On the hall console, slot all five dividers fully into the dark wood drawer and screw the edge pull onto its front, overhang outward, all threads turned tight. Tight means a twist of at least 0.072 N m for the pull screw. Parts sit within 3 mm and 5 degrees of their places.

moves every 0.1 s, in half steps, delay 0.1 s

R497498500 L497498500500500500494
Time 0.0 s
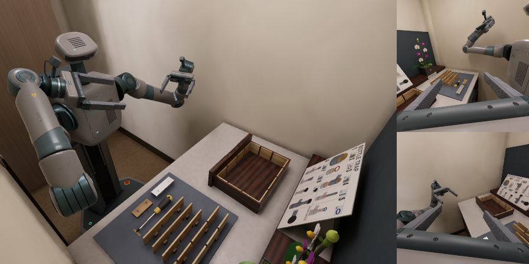C537 R430589425572538558550530419128e418623339 L473623493478521405403493521128e465683591

R498484516499498501500e496482496 L500502494501500499500
R499464540497496503500e486438497 L505506482506502497489
R500444564496494504500e472402491 L515518461511506495500
R503432581496494504500e480382505 L525530437521510490483
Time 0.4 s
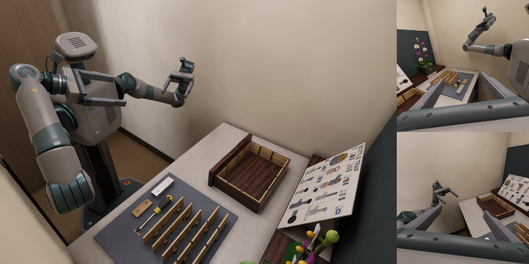C537 R430586428571539559551529419128e418619338 L473624492477522405403494522111e465683591

R504430585499496504500 L535544410530512488500
R504430585 L544554385540514484482
R503434583501498501500 L549562369546514481500e609430380
R502436582 L550562362550514477487e610426357
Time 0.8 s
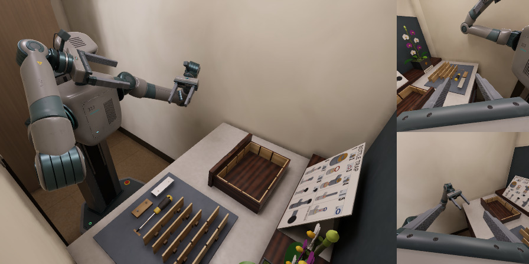C537 R431576442569542559552529420128e416599342 L479631477472539412404496528076e476675583

R500438578 L550562359551512475500e600426342
R497438575501498499500 L552562361553510474482e586422336
R496440571 L554560361550508474500
R496440565500498500500 L554560361548506475482e556412345
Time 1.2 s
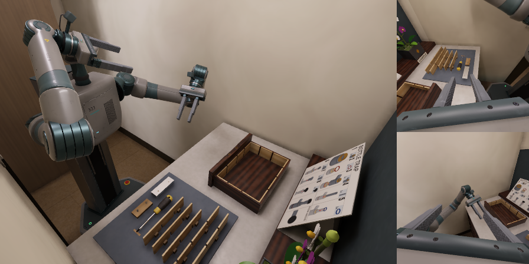C537 R432566455568542560552530420128e421585353 L488641455472565429406498535045e493664559

R496442562497496503500 L557558361544506477500e543408355
R496442559494496506500 L559558362541506479497e530410356
R495444555493494510500 L560558364536504482500e518420357
R496448551490494513500 L560556364531504483500
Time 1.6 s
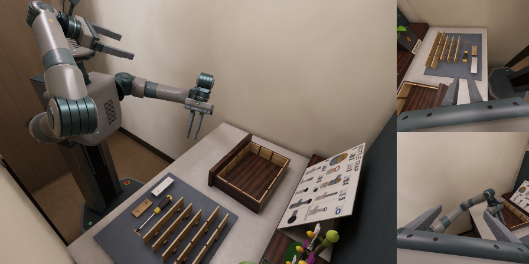C537 R432556465566545560553529420128e422574363 L498651433477583449408499539024e501650535

R496454545487492515500 L560556361526502486500
R495460541484492515500 L559554359520502489500
R492468535481490518500e496458548 L557556358516502490500
R491474531480488520500e484458535 L556556357511502492500
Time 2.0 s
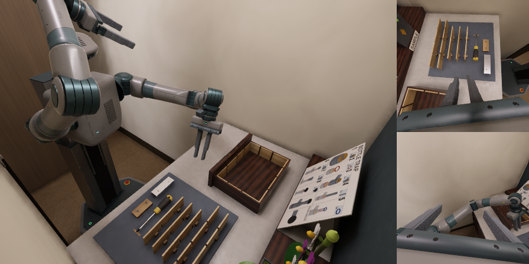C537 R432549472559555559553528420128e422564373 L508660411481591463409498542024e501640511

R491480525481486518500e483464528 L552554364507500493500
R491484520483486517500 L544552376
R491488514486488514500 L535542402
R494492511489492511500e494486514 L525532428
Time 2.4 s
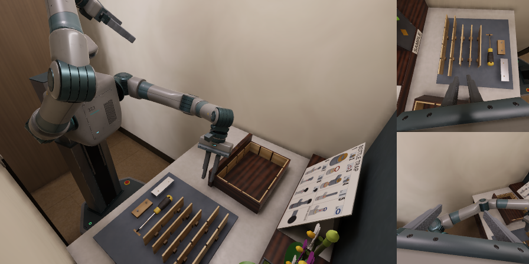C537 R431546476548567556557525421128e420557379 L517669389483593467409498542024e494633487

R496496510493494507500e493490504 L515520458499500496500
hold
hold
R497498503
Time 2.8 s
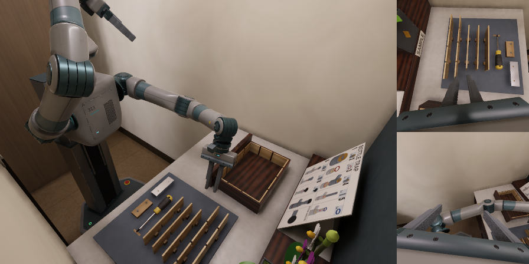C537 R430546477543572555558524422128e418555382 L519673382484593467409499542024e489631476

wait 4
R496498504 L496496501
L494494503
R496498504
R496498504
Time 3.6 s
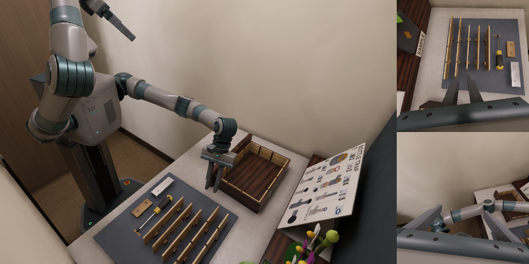C537 R430546477543572555558524422128e418554382 L519673382485593467409500542024e489631476

hold
hold
hold
B501500499
B508498490
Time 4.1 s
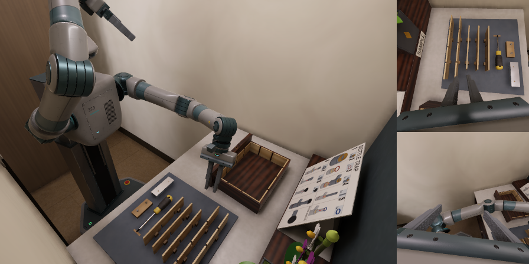C537 R430546477543572555558524422128e418554382 L519672382485593467409500542024e489631476

B520495476
B531492461
B539490453
B541489450
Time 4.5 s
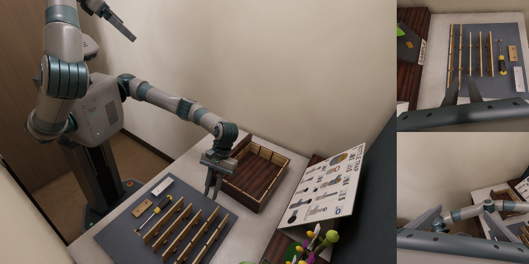C537 R435545469547572551553524419128e418555373 L518671368483593467412501548024e494631463

B537490455
R487496510499500499500 B528493465
B515496480
R491496517
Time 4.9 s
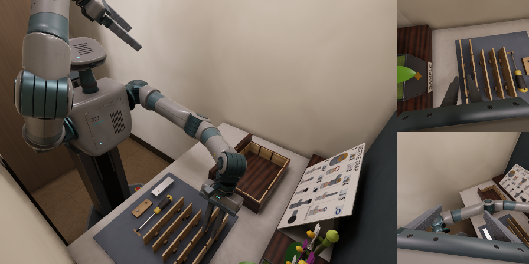C537 R446546445553571546542525413128e415554356 L515673335478593471419500559024e503631435

hold
hold
hold
hold
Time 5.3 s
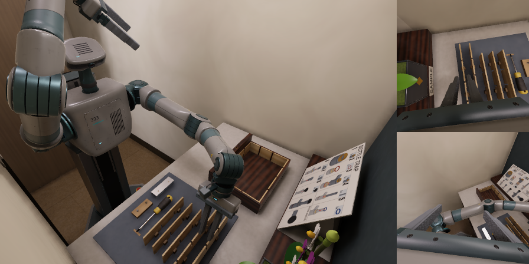C537 R444545447554572544541523412128e414554355 L513671335478593471420500560024e503631433

L500502497
hold
hold
hold
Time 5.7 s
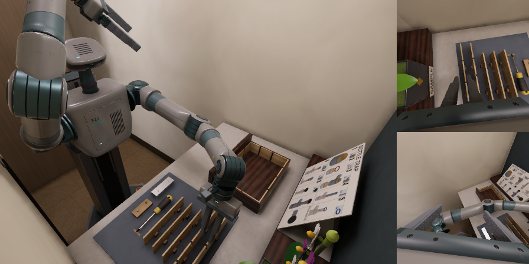C537 R446546445554572544541524412128e414554355 L513673334478593471420500560024e503631433

hold
hold
hold
hold
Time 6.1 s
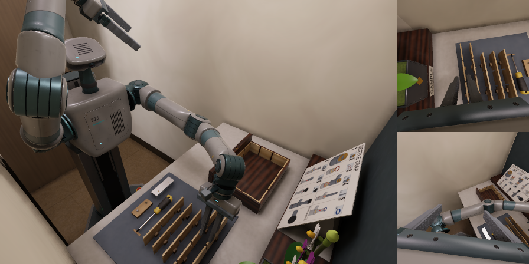C537 R446545446554572544541524412128e414554355 L513672334478593471420500560024e503631433

L496510504
L496528504
L496556504
L494578506
